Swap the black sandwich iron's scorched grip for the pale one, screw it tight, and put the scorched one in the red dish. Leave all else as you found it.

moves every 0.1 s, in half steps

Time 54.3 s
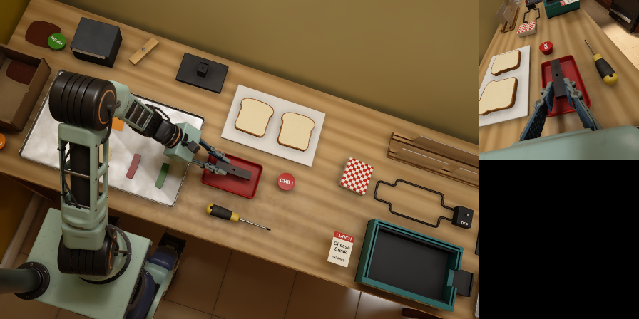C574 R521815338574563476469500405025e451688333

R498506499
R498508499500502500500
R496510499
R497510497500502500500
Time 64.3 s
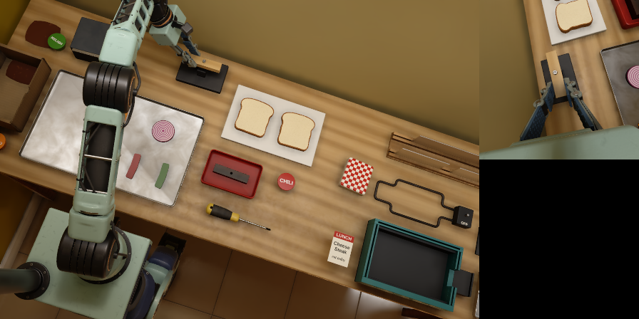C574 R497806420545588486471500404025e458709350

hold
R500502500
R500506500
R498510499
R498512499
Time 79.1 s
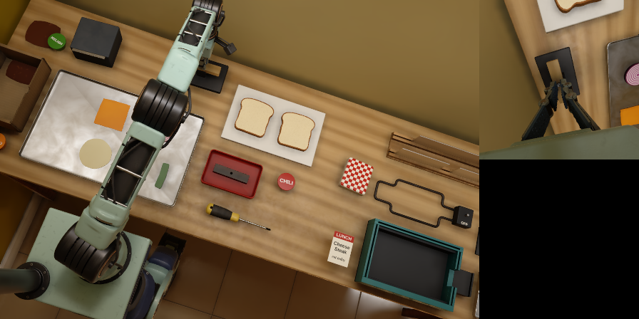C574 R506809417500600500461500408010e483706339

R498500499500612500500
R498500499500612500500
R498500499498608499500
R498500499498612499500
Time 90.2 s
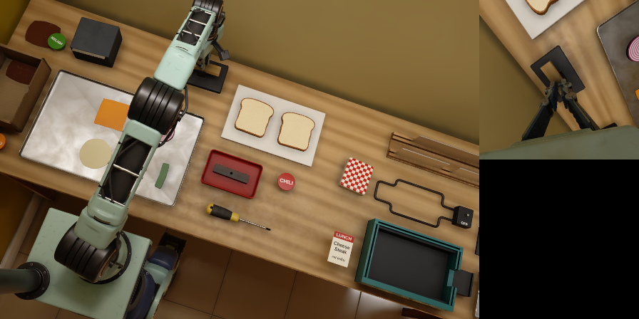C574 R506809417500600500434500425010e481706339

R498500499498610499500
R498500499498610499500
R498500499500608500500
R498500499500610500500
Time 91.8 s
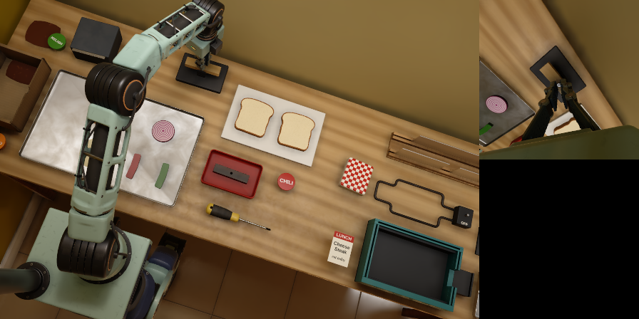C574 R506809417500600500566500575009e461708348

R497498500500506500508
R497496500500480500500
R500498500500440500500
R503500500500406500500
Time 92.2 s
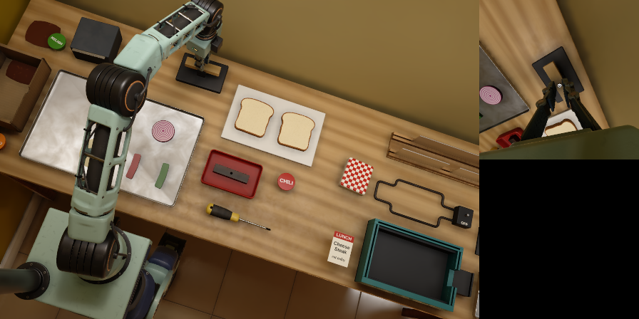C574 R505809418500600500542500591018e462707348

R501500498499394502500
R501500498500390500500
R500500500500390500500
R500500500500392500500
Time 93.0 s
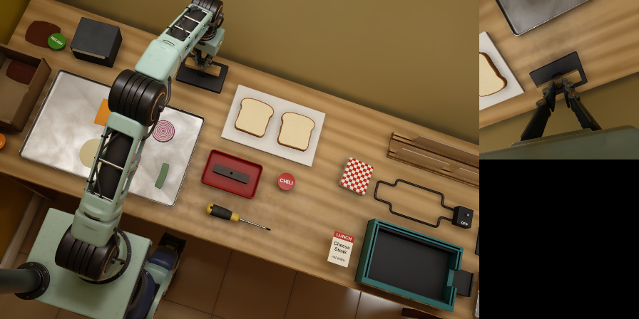C574 R506809417500600500406500533018e473705343

R500500500500390500500
R500498500500390500500
R500500500500392500500
R500502500500390500500
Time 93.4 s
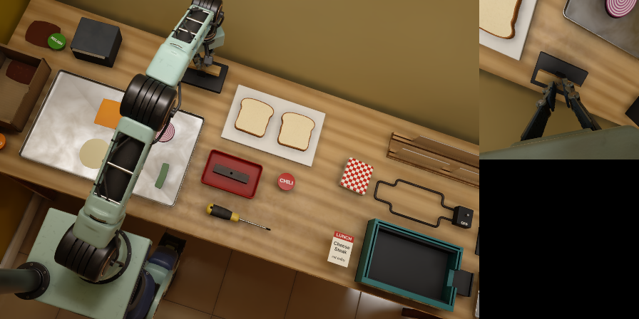C574 R506809417500600500412500453018e478705341

R500500500500392500500
R500500500500390500500
R500500500500390500500
R500502500499390502500
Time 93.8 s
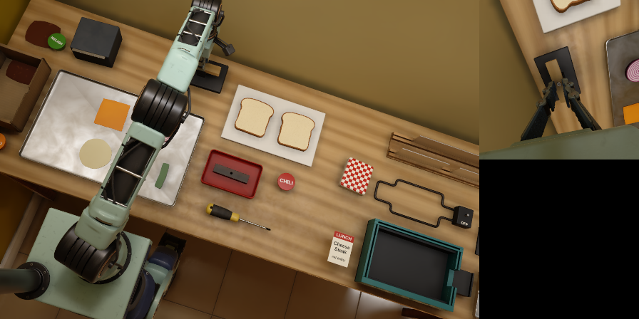C574 R505808417500600500476500403018e483706338

R500502500499392502500
R502502501500400500500
R500500500500436500500
R500500500500476500500
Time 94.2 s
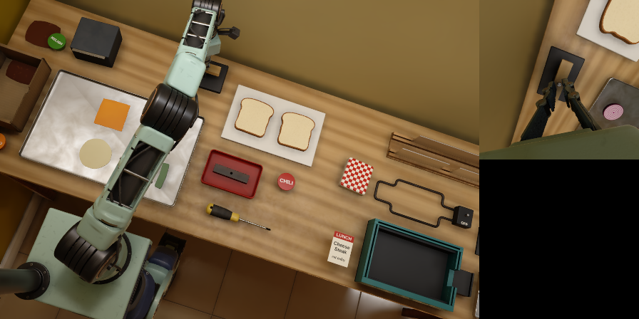C574 R505809417500600500535500406018e487708337

hold
R501500498500502500483
hold
hold
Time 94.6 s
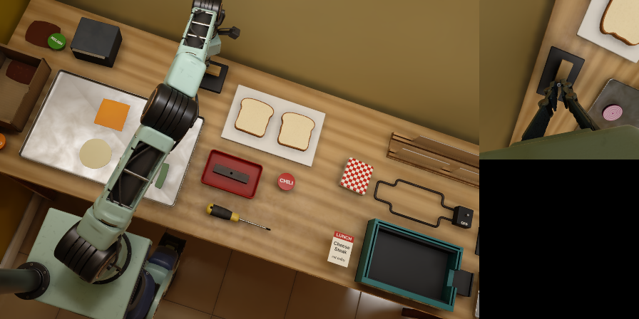C574 R506809417500600500534500406010e488708337

hold
hold
hold
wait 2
R500500500500546500500
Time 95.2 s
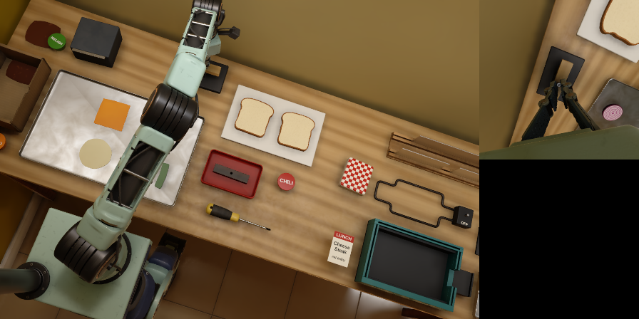C574 R506809417500600500530500404010e488708337

R500500500500592500500
R500500500501608498500
R500500500501610498500
R500500500500610500500
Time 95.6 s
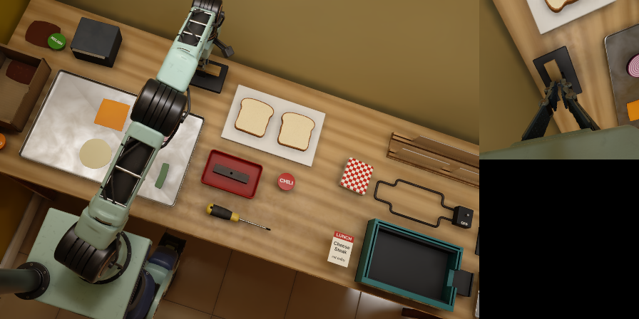C574 R506809417500600501451501413010e483706339

R500500500500608500500
R498500499500612500500
R498500499498610499500
R498500499498610499500
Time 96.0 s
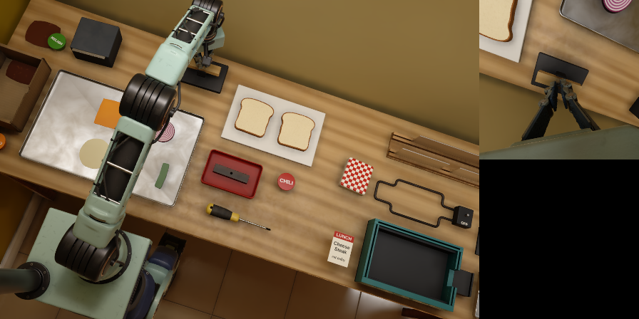C574 R506809418500600500403500478010e477705341

R498500499500610500500
R498500499500610500500
R498500499500610500500
R497500497500608500500
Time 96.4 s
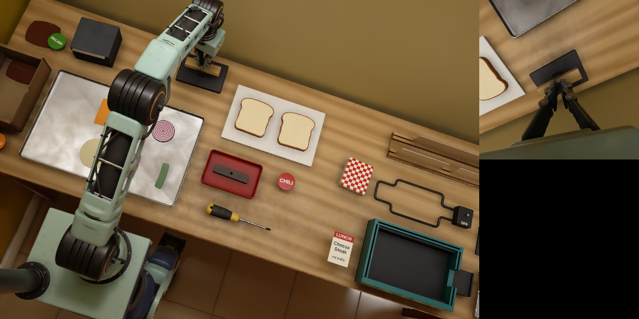C574 R506809418500600500418500558010e472705343

R497500497500608500500
R497500497499610502500
R496500499499610502500
R496500499500608500500
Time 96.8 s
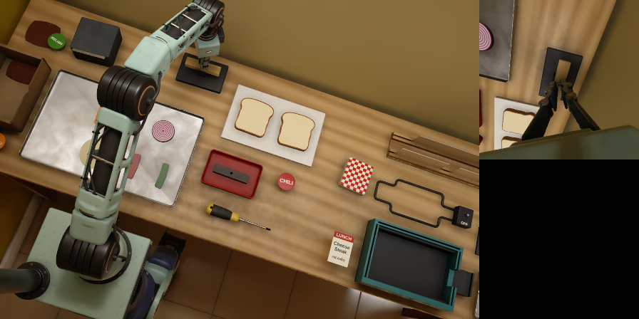C574 R506809417500600500488500599010e467706346

R496500499500608500500
R496500499500610500500
R496500499500604500500
R496500499500572500500
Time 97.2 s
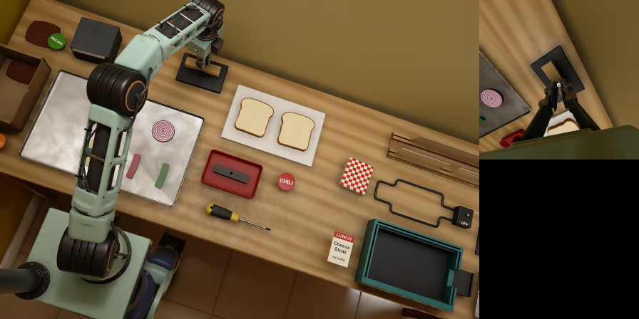C574 R506809417500600500561500579010e462707348

R497500500500538500510
R497500500499506502508
R497498500500478500500
R500498500500440500500e504496498
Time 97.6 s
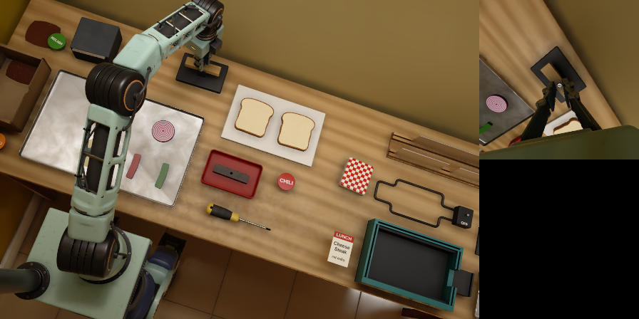C574 R506809417500600500558500581018e462708348

R500498500500406500500
R500500500500392500500
R501500498500392500500
R500500500500390500500
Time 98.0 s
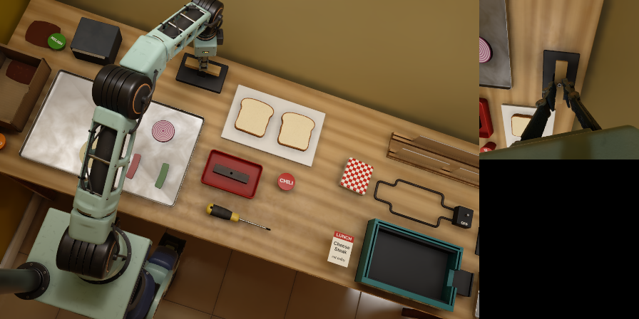C574 R506808417500600500482500598018e465706346

R500502500500390500500
R500500500499390502500
R500498500499390502500
R500500500500390500500
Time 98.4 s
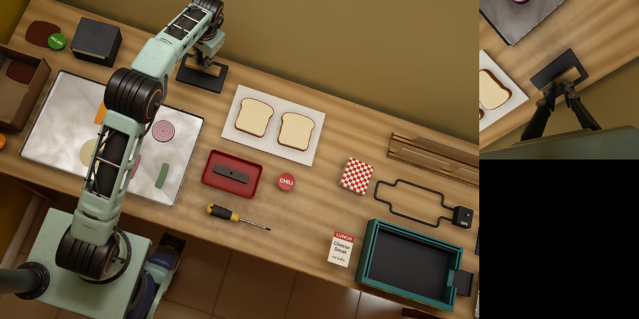C574 R506809417500600500415500553018e471705344

R500500500500390500500
R500500500500388500500
R502500501500388500500
R502500501500390500500
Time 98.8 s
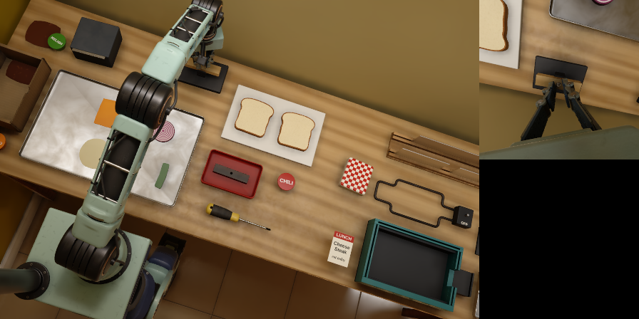C574 R506809417500600500404500472018e476705342

R500500500500392500500
R500500500500390500500
R500500500500390500500
R500502500499392502500
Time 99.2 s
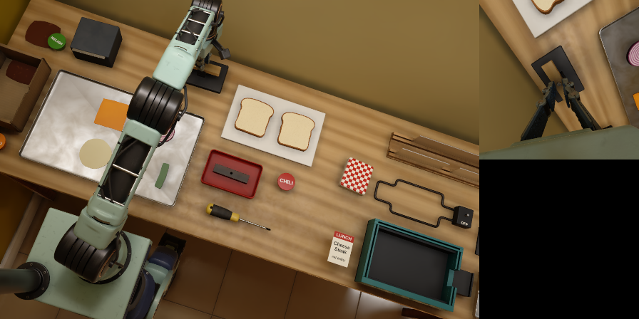C574 R506809417500600500455500411018e481705339

R500502500499390502500
R500502500500388500500
R500502500500398500500
R500500500500438500500
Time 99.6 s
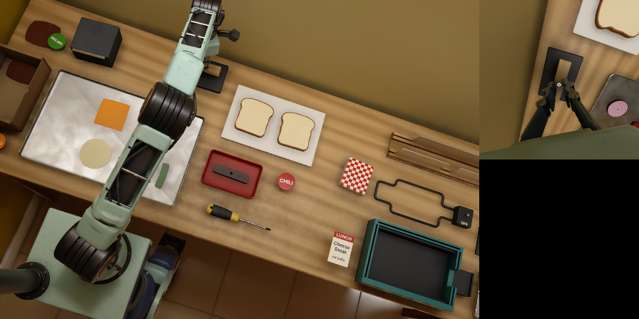C574 R505809417500600500531500405018e486707338

R500500500500478500500
hold
R500500500500500500482
hold
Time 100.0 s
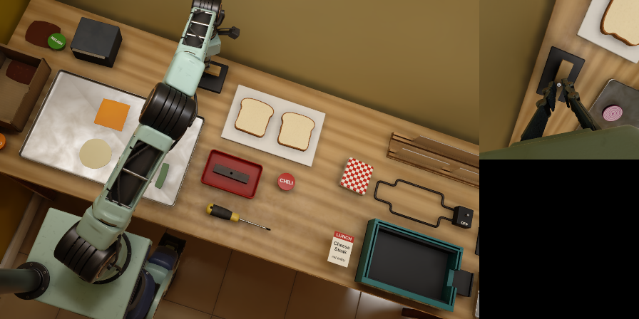C574 R506809417500600500535500406013e487707337

R500500500
hold
hold
hold
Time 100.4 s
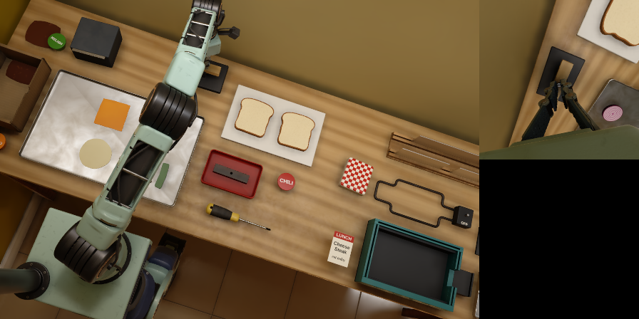C574 R506809417500600500535500406009e487707337

R500500500500544500500
R500500500500586500500
R500500500500600500500
R498500499500602500500
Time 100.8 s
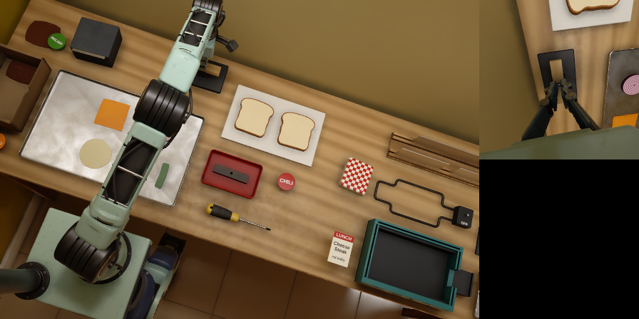C574 R506809417500600500475500403009e484707339

R498500499500602500500
R498500499500602500500
R498500499500604500500
R498500499498604499500
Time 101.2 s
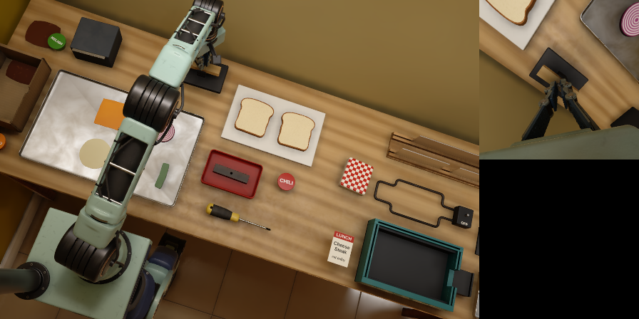C574 R506809417500600501414500449009e479705340

R498500499498604499500
R498500499500600500500
R498500499500602500500
R498500499500602500500
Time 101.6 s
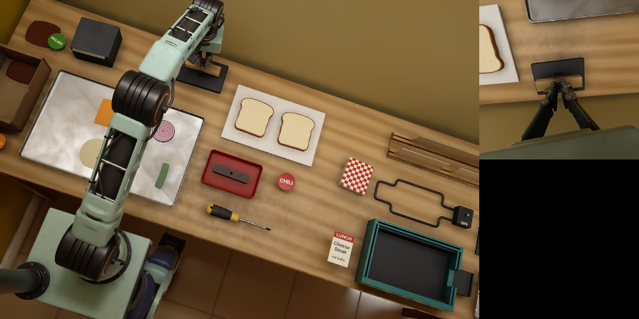C574 R506809417500600500403500523009e474705343

R497500500500602500500
R497500500500602500500
R497500500500602500500
R497500500500604500500
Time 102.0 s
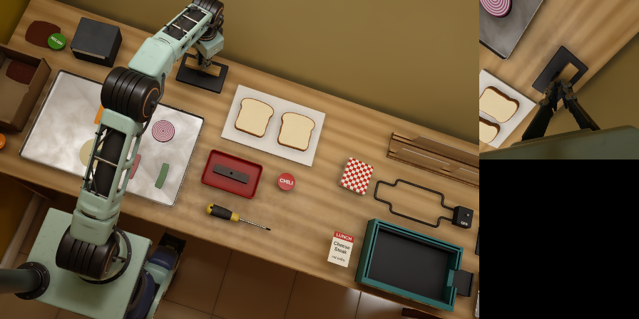C574 R506809417500600500447500585009e469705345

R497500500500600500500
R497500500500602500500
R497500500500604500500
R497500500500604500500
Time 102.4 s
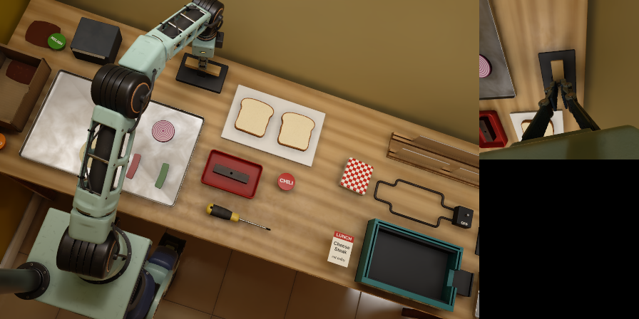C574 R506809417500600500521500598010e464707347

R497500500500602500500
R497500500500596500510
R498500499500558500500
R500500497500522500500
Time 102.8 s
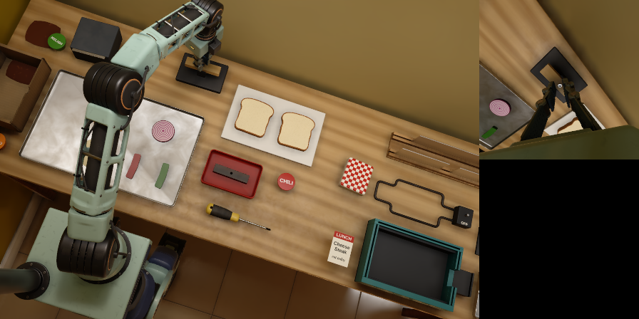C574 R505809417500600500569500572020e460708349

hold
hold
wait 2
R500494500
R500482500
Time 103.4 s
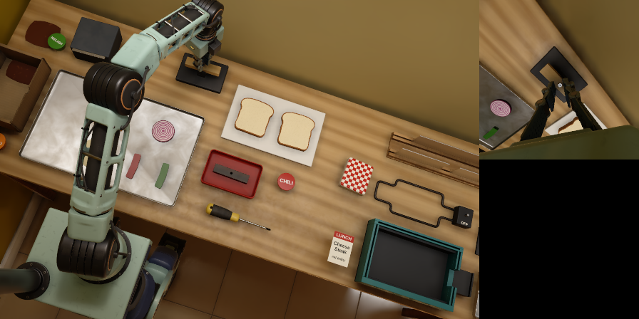C574 R505809417500600500569500572020e460708349

R498468496
R493458484
R486454467
R476462441
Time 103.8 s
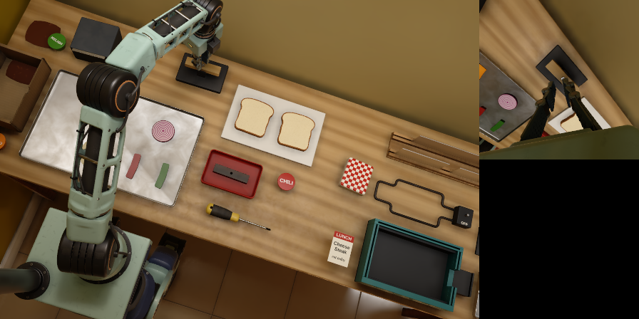C574 R504800414500600500569500572020e458701345

R467476421
R461484413
R461486416
R469490428497500500500
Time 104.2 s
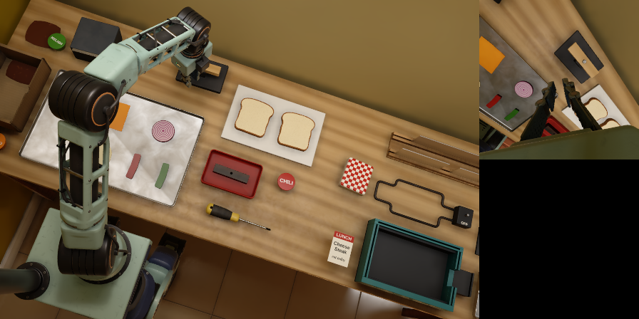C574 R496796396500600501569499572020e451686332

R476492444
R486496467
R495498488
R500500497
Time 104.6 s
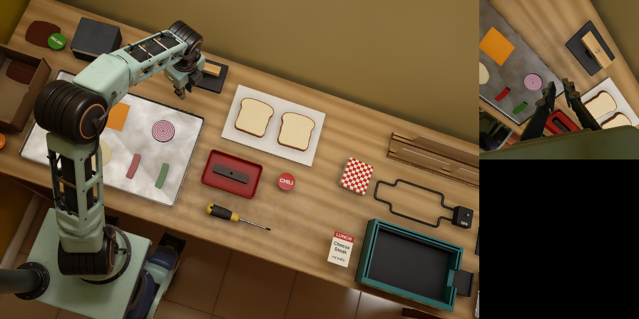C574 R493795388500600500569500572020e449681326

hold
hold
hold
B500499500
B499495500
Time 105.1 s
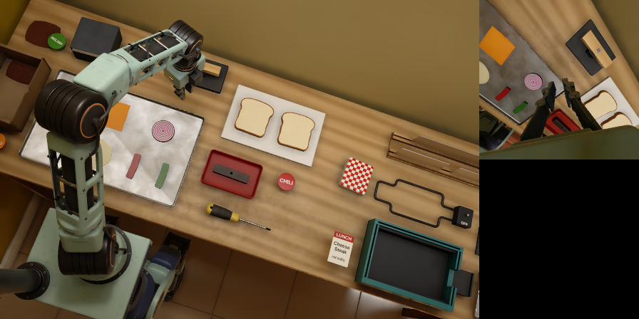C574 R493795387500600500569500572020e449681326

B499490500
B498484500
B498479500
B497475500
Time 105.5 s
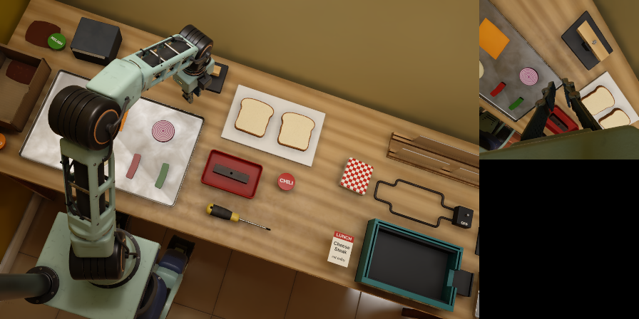C574 R500795384500600500569500572020e455681323

B496472500
B496468500
B496466500
B496465500
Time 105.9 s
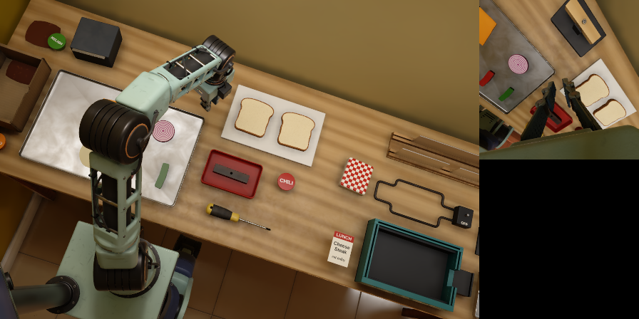C574 R513795378500600500569500572020e467681318

B496464500
B495463500
B495465500
B496467500
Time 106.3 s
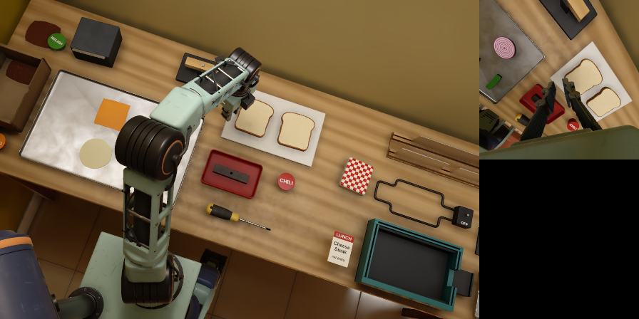C574 R528795372500600500569500572020e482681311

B497470500
B497472500
B497476500
B497480500
